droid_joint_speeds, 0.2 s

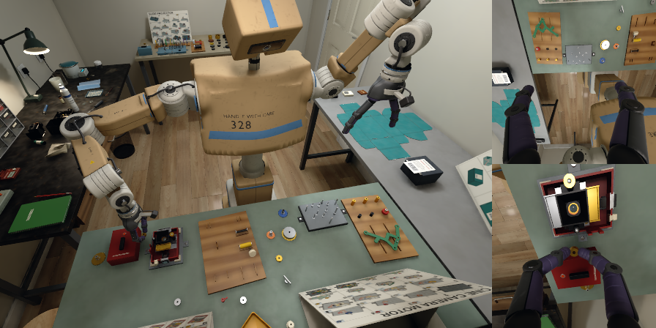R joints 68 78 -82 109 -78 -10 132, 283 -473 98, 0 -1 -100, 98 -20 0, 10, tips 0 -14 146, 0 14 147. L joints 165 28 -129 105 -84 60 -123, 299 282 478, 0 0 -100, 0 -100 0, 126, tips 0 75 146, 0 -74 147. Torso joints 587. Base. Camera 773 -179 888, -69 13 -71, 20 98 -1

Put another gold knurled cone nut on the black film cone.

[0.05, -0.29, 0.02, 0.09, -0.16, -0.06, -0.34, 1.00, 0.000, 0.000, 0.000, 0.000, 0.000, 0.000, 0.00, 0.00, 0.01, 0.01, 0.00, 0.00, 0.01, 0.00, 0.000, 0.000, 0.000, 0.000, 0.000, 0.000, 0.000, 0.000, 0.000, 0.00]
